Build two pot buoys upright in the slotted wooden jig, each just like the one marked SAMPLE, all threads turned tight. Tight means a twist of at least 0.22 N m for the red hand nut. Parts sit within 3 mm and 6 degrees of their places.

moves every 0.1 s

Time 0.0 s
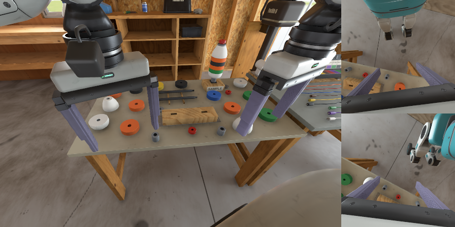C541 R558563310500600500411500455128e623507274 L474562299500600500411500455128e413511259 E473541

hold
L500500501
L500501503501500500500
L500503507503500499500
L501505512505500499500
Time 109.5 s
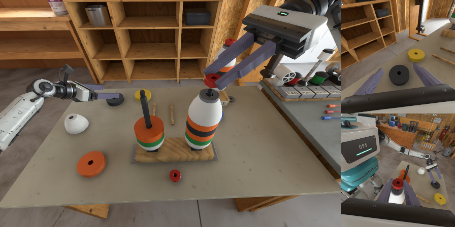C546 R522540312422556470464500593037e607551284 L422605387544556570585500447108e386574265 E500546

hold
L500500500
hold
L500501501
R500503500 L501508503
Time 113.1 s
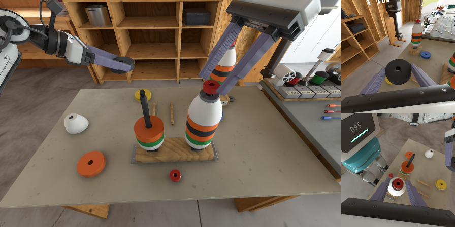C546 R522543312454586480459500591058e602531289 L456557366564556552563500422089e387561274 E500546

R501500501507499485500e490469502 L519472455500506499500
R501500501507499484500e489469501 L519473454500506500500
R502501500507498484500e487469500 L519474454500506500500
R501501501507498485500e486470499 L519475453499506500500
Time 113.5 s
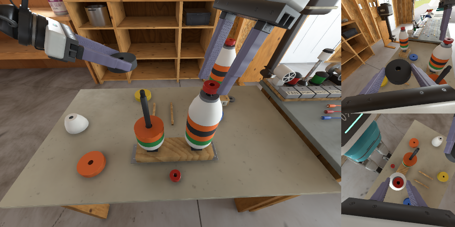C546 R523544312477597488457500590058e597518290 L464545346568556547556501417089e382557271 E500546

R501501501508498485500e486472498 L519476453499507499500
R501503501507499486500e487474497 L523480453500509499500
R501506500506499488500e490478496 L527487452500510500500
R501507501505499492500e493484496 L530496454499512500500
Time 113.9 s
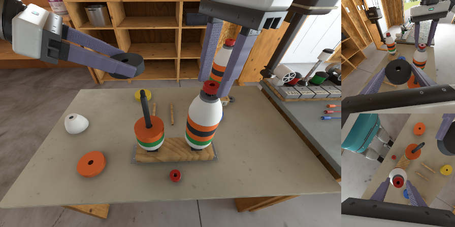C546 R523546313496600498455500589058e591507289 L475538325574556538545501411089e381554271 E500546

R501506501503499494467e496490497 L530502458499513500500
R501504501e498493497 L525504467500512499500
R500502500e500494497 L518504476500509499500
L510502487
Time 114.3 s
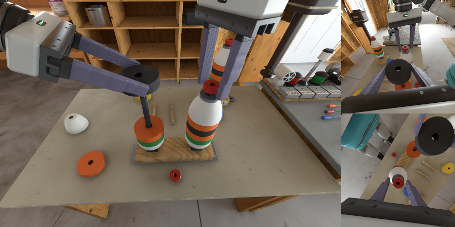C546 R523547313500600500455500589058e590503287 L484540313579555527532500405089e383556273 E500546

L503501496500502500500
L500500500
hold
hold
hold
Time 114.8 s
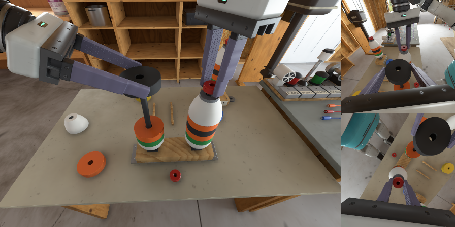C546 R523547313500600500455500589037e590503287 L485540312579555525530500405089e383556273 E500546

R500500500500522500500e501486491 L500507501
R500500500500544500500 L499514501
R500500500501552500500e501484490 L499517500
R500500500500551500500 L500519500
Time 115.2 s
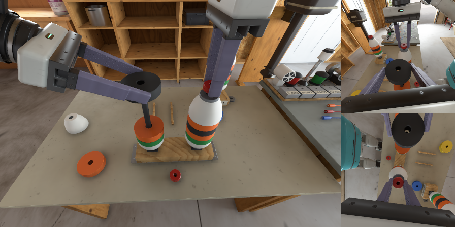C546 R523547313500600500505500600037e590497284 L485545312579555526531500405089e382559270 E500546

R500500500500552500500 L500522500
R500500500500552500500e499487491 L500527500
R500500500501552500500 L500535500
R500501500500552500500 L499541500
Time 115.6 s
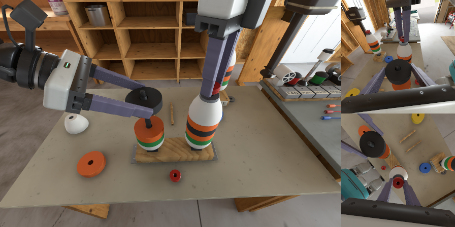C546 R523547313500600500574500567037e590492280 L485557312579555526530500405089e380565264 E500546

R500501500500552500500 L500542500
R500501500500552499500e496486489 L500540500
R500501500500552499500 L500531500
R500501500500552500500 L500520500500499501521
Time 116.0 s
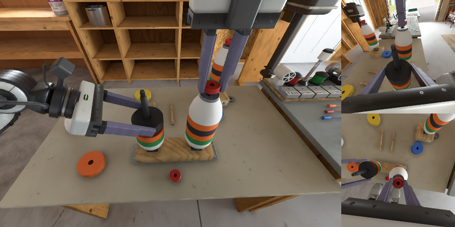C546 R523547313500600500600500495037e589486276 L485573312580555525530500405089e378571255 E500546

R501501500500552500500 L500510500
R500501500500552499500e492485488 L500504500499500500500
R500501500500552499500
R500501500500552500500 L499500500500500500500
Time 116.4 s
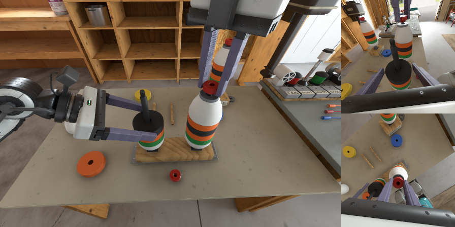C546 R523547313500600500567500426037e586480271 L485576312579555526531500405110e378572254 E500546

R501501500500552500500
R500501500500552499500
R500501500499552499500e487485486
R501501500499549500500
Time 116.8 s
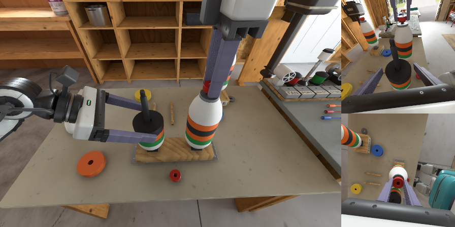C546 R523547313500600500495500400037e582475266 L485576312579556526531500405110e377571254 E500546

R501501499500530500500
R500501499500510500500
hold
hold
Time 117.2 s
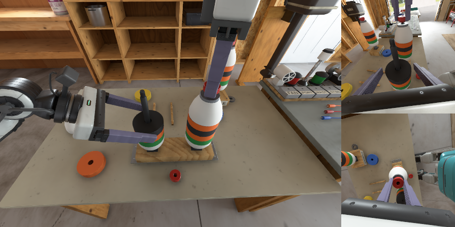C546 R523548313500600501468500405037e580473263 L485576312579556526531500405110e377571254 E500546

R500501500499499500511 L491493497
R500501500499497500500 L479487494
R500501499500493500500 L466488491500502501500
R500501499500487500500 L458495488499505502500
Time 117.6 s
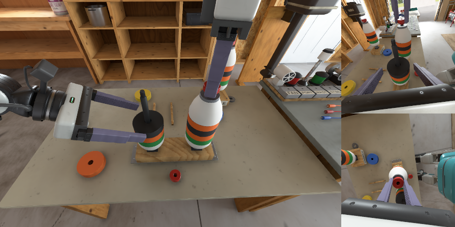C546 R523548313500600501472500404037e580473264 L476572309579556525530500405110e372566247 E500546

R500501500499470500500 L455511489499509503500
R500500501500454500500 L456527491499513504500
R500500501500447500500 L456535491499514505500e496497482
R500500500500445500500 L456537491499514505500e498500487
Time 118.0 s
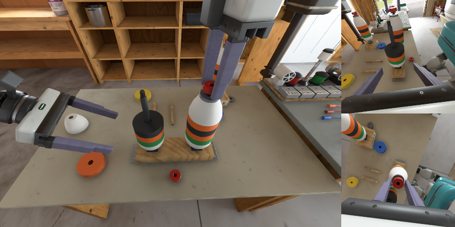C546 R523548313500600500531500405048e584478268 L457581305579561511514501401110e366559235 E500546

R500500500500445500500 L456538491499514505500
R500500500500445500500 L456538492500514506500
R500500500500445500500e505513510 L457537492500513506500
R500500500500446500500 L459535492500513505500
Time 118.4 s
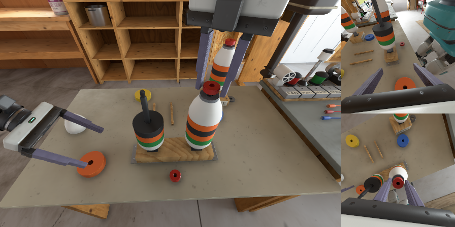C546 R523548313500600500591500459048e588484274 L438596301575566496494501400110e366560233 E500546

R500500500500446500500 L466529493500511505500
R500500501500445500500 L475522495500508504500
R500500500500445500500 L486513497
R500500500500446500500e503511508
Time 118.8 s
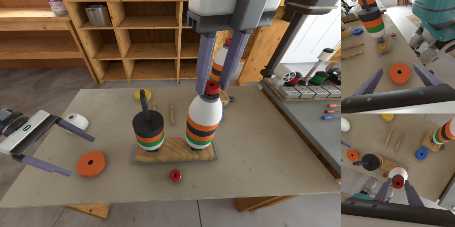C546 R523547313500600500592500540048e590490279 L427605299571569487482501402110e367562234 E500546

R500500500500446500500
R500500500500445500500
R500500500500445500500
R500500500500446500500e501510507
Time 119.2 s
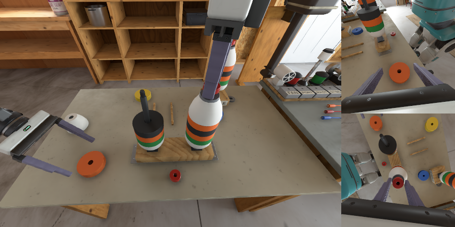C546 R523548313500600500533500594048e590496283 L427606299571569487482500402110e367562234 E500546

R500500500500446500500
R500501500500445500500
R500501500500445500500e499506504
R500500500500445499500e499500500
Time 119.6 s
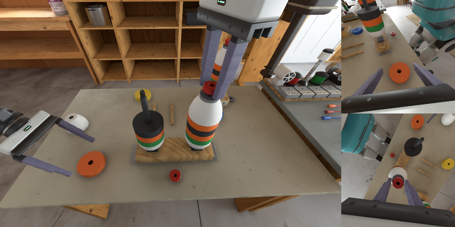C546 R523548313500600500463500593048e591500285 L427606299571569487482500402110e367562234 E500546

R500499499500445499500e499497499
R500500500499445500500e500500500
R500500500499446500500e500502501
R500500500500446500500e500500500
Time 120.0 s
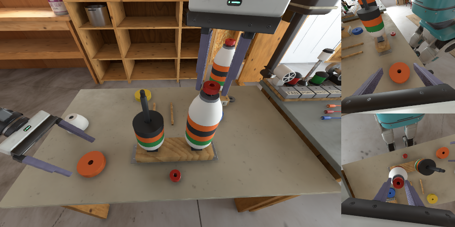C546 R523548313500600500403500526048e590500285 L427606299571569487482500402110e367562234 E500546

R499500500500445500500e500500500
R500500500500445500477e500498499
R500501500500445500500
R500500500500449500500e500507504
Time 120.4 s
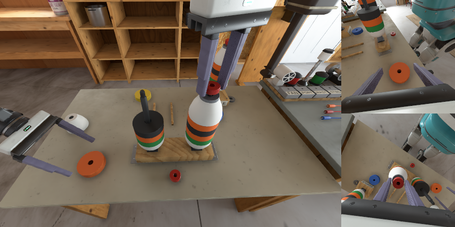C546 R523548313500600500416500446048e591501286 L427606299571569487482500402110e367562234 E500546

R500500500500468500500
hold
R500500500
hold
R500500500500500500500
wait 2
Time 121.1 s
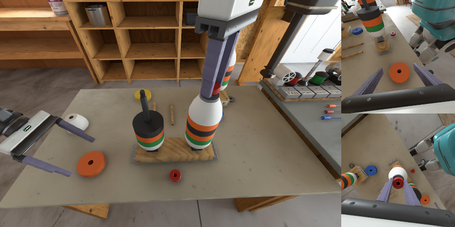C546 R523548313500600500434500425037e590502286 L427606299571569487482500402110e367562234 E500546

R500500500500522500500 L502509499
R500500500500544500500 L505518499
R500500500500552500500e500488492 L506524498
R500500500500553500500 L506525498
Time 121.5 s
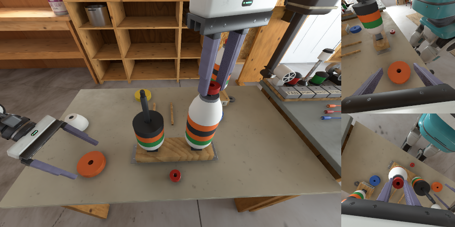C546 R523548313500600500405500467037e590499284 L428612299571569487482500402110e368565233 E500546

R500500500500553500500 L505521499
R500500500500553500500e499487492 L504515500500500501466
R500500500500553500500 L502509500
R500500500500553500500
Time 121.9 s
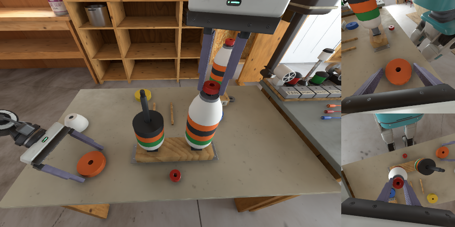C546 R523548313500600500411500545037e590493281 L430619299571570487482500402098e369568233 E500546

R500500500500553500500e498487491
R500500500500553500500 L500500499
R500500499500553500500
R500500499500553500500e496486489
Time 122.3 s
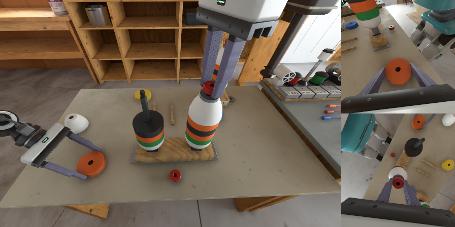C546 R523548313500600500470500596037e589488277 L430619298570570487482500402089e369568233 E500546

R500500500500553500500
R500500500500553500500
R500500500500553500500e493486488
R500500500500553500500
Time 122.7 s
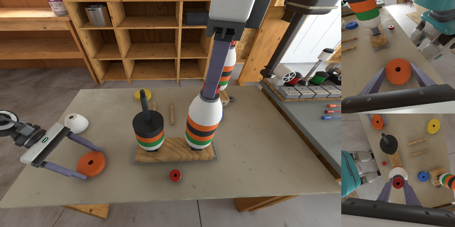C546 R523548313500600500548500588037e587482272 L430619298570570487482500402089e369568233 E500546

R500500500500553500500
R500500500500553500500e490485487
R500500500500553500500
R500500499500552500500e495493494
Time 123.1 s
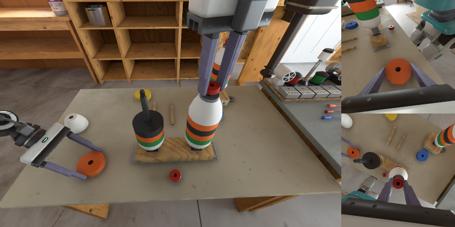C546 R523548313500600500596500527037e583476267 L430619298570570487482500402089e369568233 E500546

R500500500500552500500e500500500
R500500500500553500500e499499499
R500500500500553500500e499498499
R500500500500553500500e500500500
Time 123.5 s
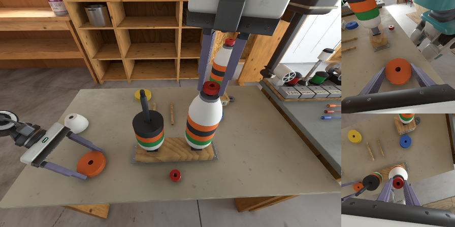C546 R523548313500600500587500450037e582476266 L430619298570570487482500402089e369568233 E500546

R500500500500553500500e501501501
R500500500500553500500e500500500
R500500500500553500500e500499499
R500500500500553500500
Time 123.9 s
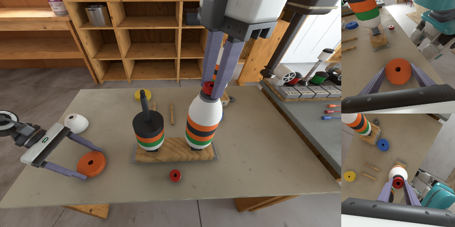C546 R523548313500600500525500403037e582476267 L430619298570570487482500402089e369568233 E500546

R500500500500553500500
R500500500500549500500
R500500500500531500500
hold
